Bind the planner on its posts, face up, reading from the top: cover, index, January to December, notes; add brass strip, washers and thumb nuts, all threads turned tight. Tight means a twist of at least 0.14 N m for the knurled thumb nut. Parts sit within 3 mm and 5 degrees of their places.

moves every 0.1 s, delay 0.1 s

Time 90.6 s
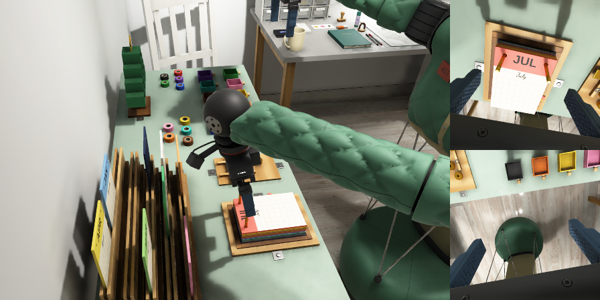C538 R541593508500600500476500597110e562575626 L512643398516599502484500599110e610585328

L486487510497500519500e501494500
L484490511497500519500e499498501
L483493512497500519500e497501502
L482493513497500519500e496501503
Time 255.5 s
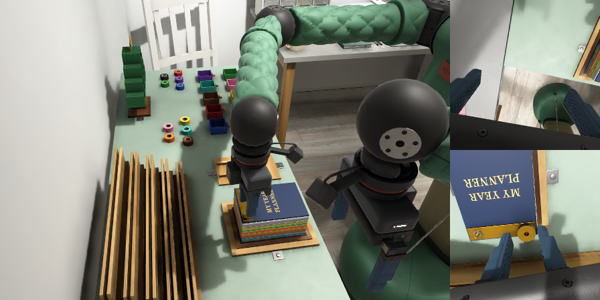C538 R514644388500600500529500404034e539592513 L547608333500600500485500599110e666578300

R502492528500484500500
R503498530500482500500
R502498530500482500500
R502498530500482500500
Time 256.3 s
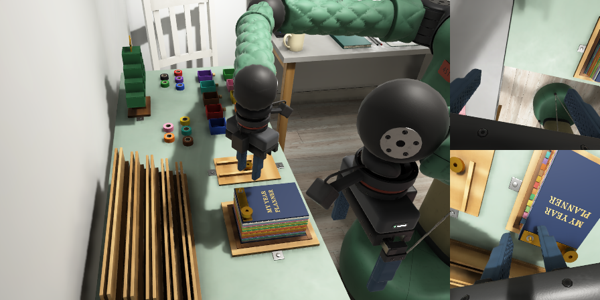C538 R515641412499600499572500431034e535591536 L547608333500600500484500599110e666578300

R502498529500483500500
R503498529501483500500
R503498530501482500500
R502499530500482500500
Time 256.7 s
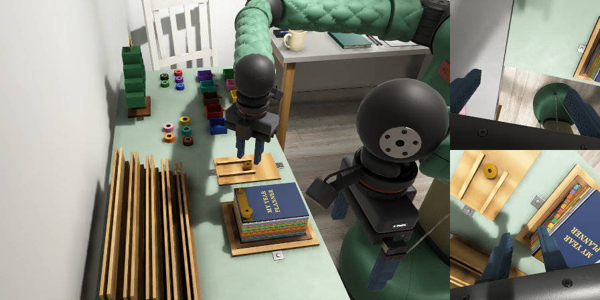C538 R516641424500600500588500452034e534592549 L547608334500600500484500599110e666579300

R502499530500481500500
R502499530500481500500
R502498530500482500500
R502499530500482499500
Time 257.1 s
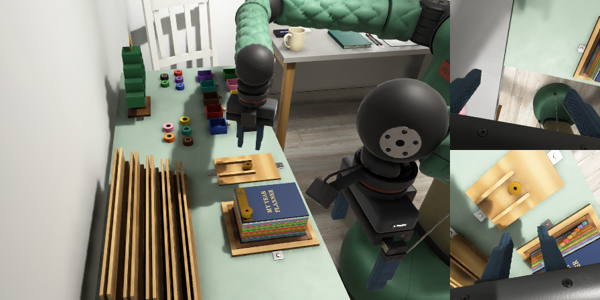C538 R517641437499600500598501478034e535593561 L547608334500600500485500599110e666579300

R503502528500483499500
R502513522500487500500
R501525515501491500500
R501532508
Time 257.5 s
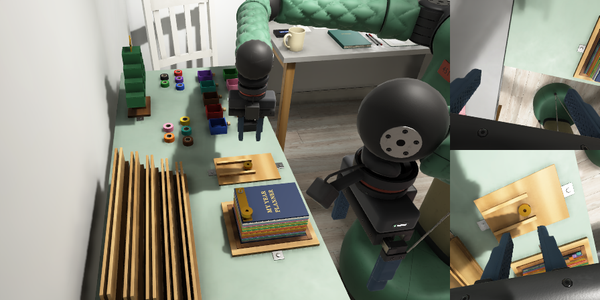C538 R518645447500600499600500501034e536595572 L547607334500600500484500599110e667579300

R501532503500499500500
R501525501
R501516501
R501507501
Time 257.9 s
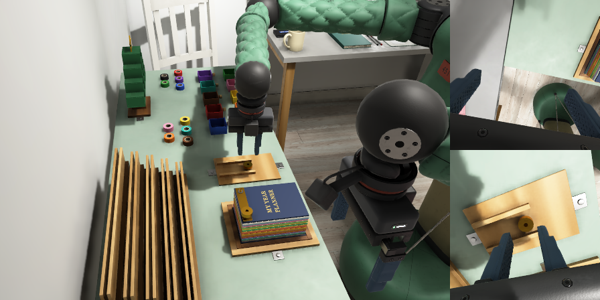C538 R518657448500600500600500503034e536602573 L547608333500600500484500599110e667579300

hold
hold
R501503500
R501509500
R501515500e499508493
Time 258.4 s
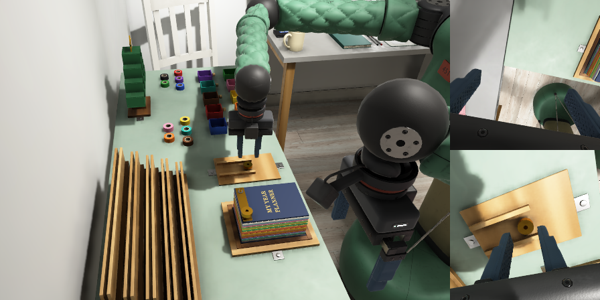C538 R518659448500600500600500503034e536603573 L547607333500600500485500599110e667579300

R501518500
R501517500
R501512501
R501505501
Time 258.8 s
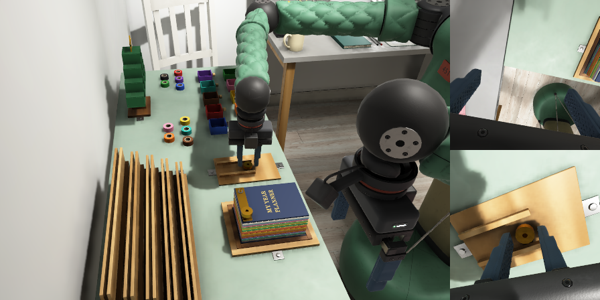C538 R518667447500600500600500503034e536606573 L547608333500600500485500599110e666579300

hold
hold
hold
R500498501500500500483
hold
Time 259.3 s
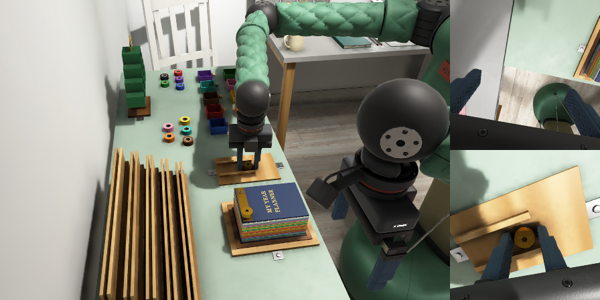C538 R518668447500600500600500503034e536607573 L547608333500600500484500599110e667579300

hold
hold
hold
hold
R501495502500500500492
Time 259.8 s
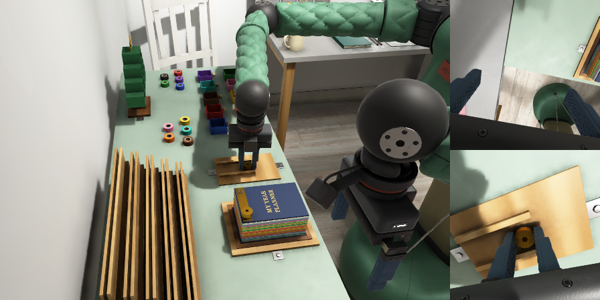C538 R518668447500600500600500503024e536607573 L547608333500600500484500599110e667579300

R501489502
R501478501
R501465501
R501455501
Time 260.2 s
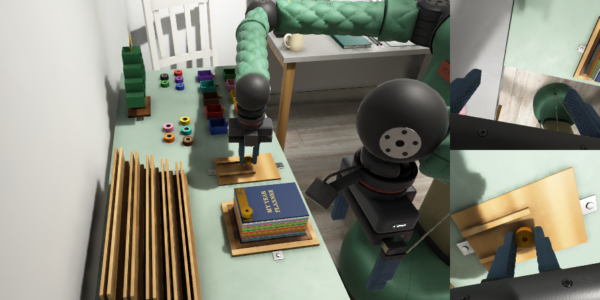C538 R518662447500600500600500503024e536605573 L547608333500600500484500599110e667579300

R501449501
R500451496500497500500
R497457489500491500500
R496470482500486500500
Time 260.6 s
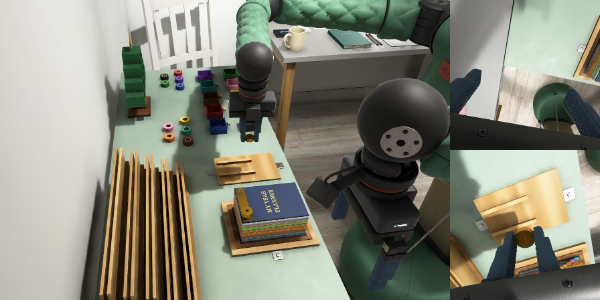C538 R518642446500600500600500506024e536596572 L547607334500600500484500599110e667579300

R496487478500483500500
R495497476500482500500e497500471
R495499476499482500500e497502469
R495498476499481501500e498502470
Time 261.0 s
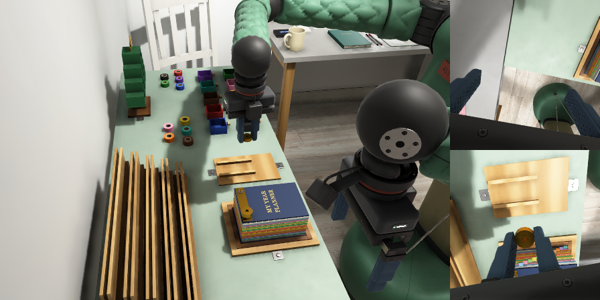C538 R515637436500600500595500531024e535592562 L547608333500600500484500599110e666579300

R495499476499481501500
R495499476500481500500
R495497476500482500500
R495498475500481500500
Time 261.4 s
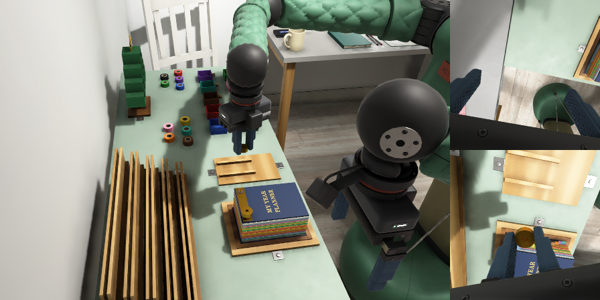C538 R512637425500600500582500557024e534592552 L547607333500600500485500599110e666579300

R495498476499481501500
R495499476499482501500
R495498476500482500500
R495503477500483500500
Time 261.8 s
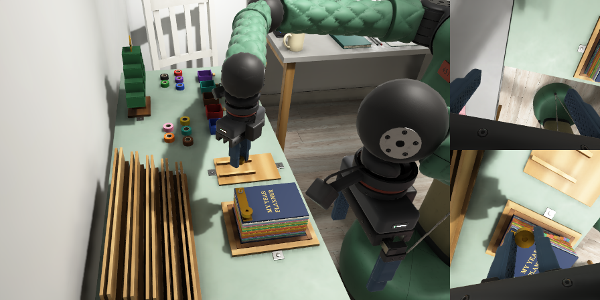C538 R510637414500600500564500577024e534592540 L547608333500600500484500599110e666579300

R496510480500485501500
R498516487500489501500
R499515495
R500510500499499500500
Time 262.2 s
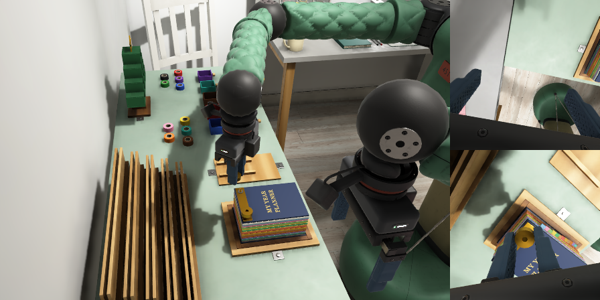C538 R508642406500600500548500588024e535594531 L547608333500600500485500599110e666579300

hold
hold
hold
hold
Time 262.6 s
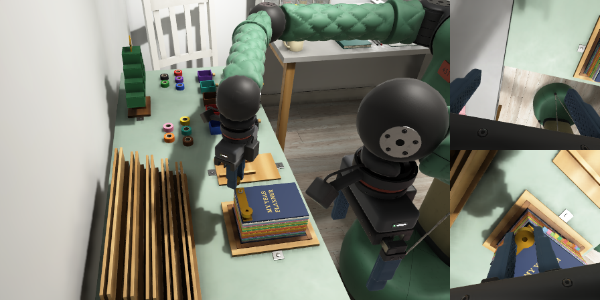C538 R508644406500600500548500588024e535596531 L547607334500600500485500599110e666579300

R502499501
R504500501
R506500500
R506499499
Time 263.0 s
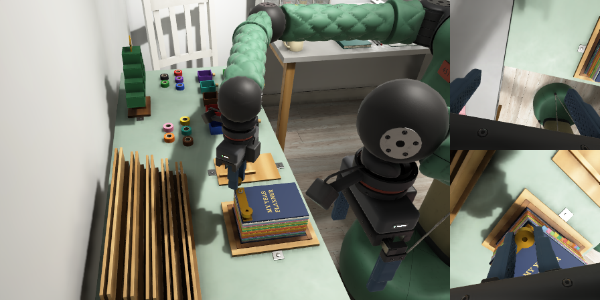C538 R509645406500600500548500588024e535596531 L547608333500600500484500599110e666579300

R506500499
R506501499
R504501499
R502502500
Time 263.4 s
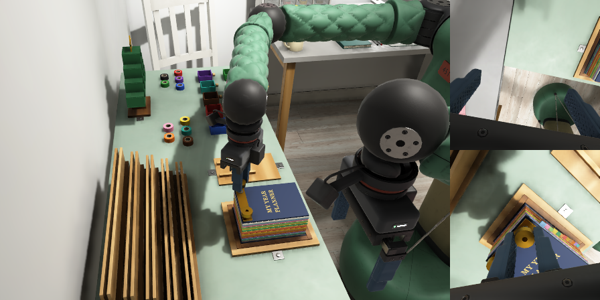C538 R511646405500600500548500588024e535596530 L547608333500600500484500599110e666579300

R501503501
R501503502
R501503501
R501503501
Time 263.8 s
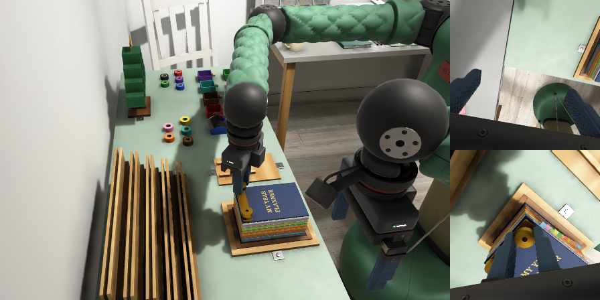C538 R511647405500600500548500588024e535597530 L547608333500600500485500599110e666579300

R501502501
R501498501
hold
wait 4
R501498502500522500500
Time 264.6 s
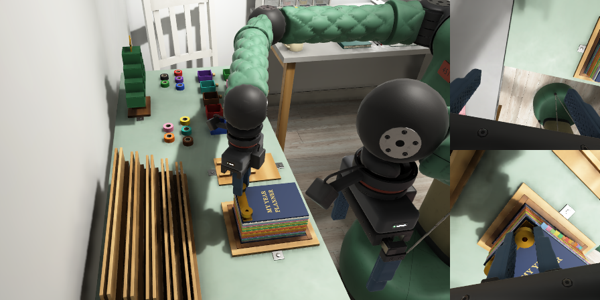C538 R511648405500600500548500588024e535598530 L547608333500600500485500599110e666579300

R501498502500544500500
R501498502500553500500
R501498502500552500500
R501498502500541500500
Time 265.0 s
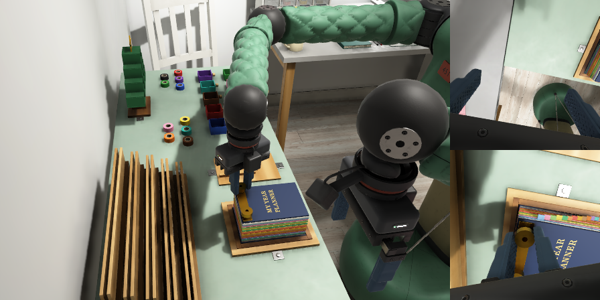C538 R511648405500600500590500544024e535598530 L547608333500600500484500599110e666579300

R501498502500526500500
R502498502500519500500
R502498502500518500500
R502498502500519500500
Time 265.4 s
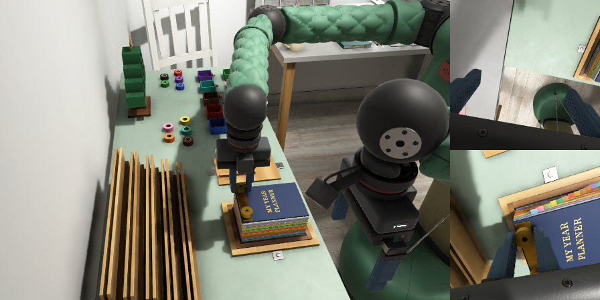C538 R511648405500600500600500507024e535597530 L547608333500600500484500599110e666579300

R502498502500521500500
R502498502500533500500
R502498502500546499500
R502498502500554499500
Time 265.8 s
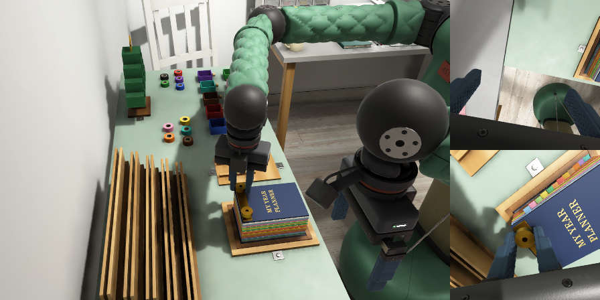C538 R511648405499600500594500466024e535597530 L547608333500600500485500599110e666579300

R502498501500553500500
R501498501500540500500
R501498501500525500504
R501498501500519500500
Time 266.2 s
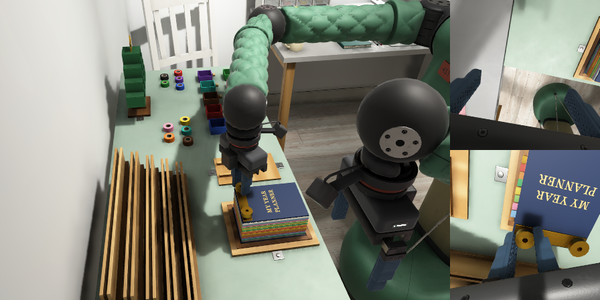C538 R511648405500600500553500416023e535597530 L547608334500600500485500599110e666579300

R501498501500519500500
R501498501500518500500
R501498501500520500500
R501498501500533500500
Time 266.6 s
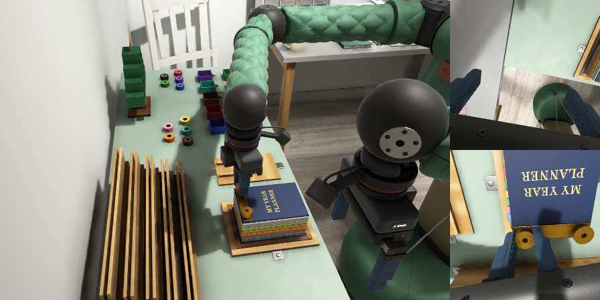C538 R511648405500600500528500404023e535597530 L547608333500600500484500599110e666579300

R501498501500547500500
R501498501500553500500
R501498501500553500500
R501498501500554500500
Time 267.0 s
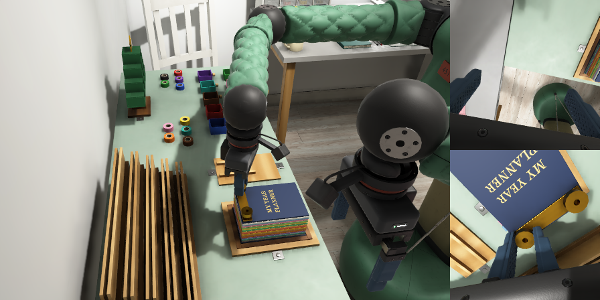C538 R511648405500600500453500412023e535597530 L547608333500600500484500599110e666579300

R501498501500553500500
R501498501500539500500
R501498502500526500500
R501498502500519500500
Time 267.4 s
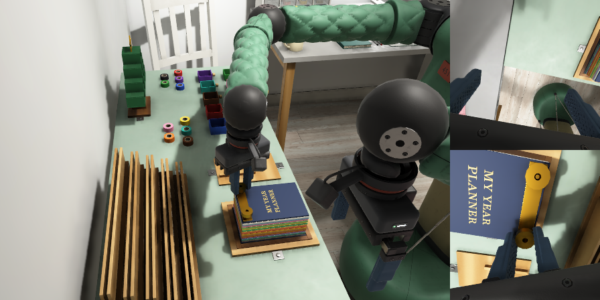C538 R511648405500600500413500451023e535597530 L547608333500600500484500599110e666579300

R501498502500518500500
R501498501500518500500
R502498501500517500500
R502498502500510500500
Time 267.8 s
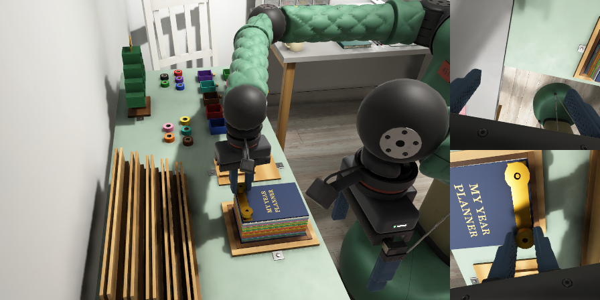C538 R511648405500600500403500476023e535597530 L547608333500600500484500599110e666579300

hold
hold
R501498501500500500500
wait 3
R501498502500478500510
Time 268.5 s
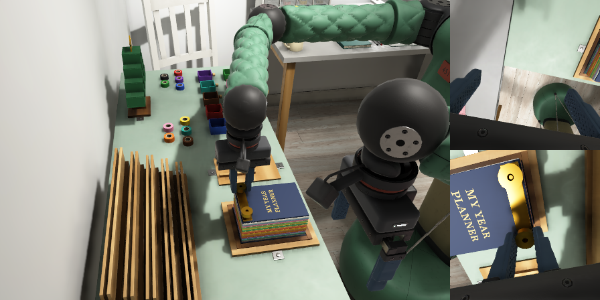C538 R511648405500600500402500482023e535597530 L547607334500600500485500599110e666579300

R502498502500456500509
R502498502500447500500
R501498501500445500500
R500499501500444500500
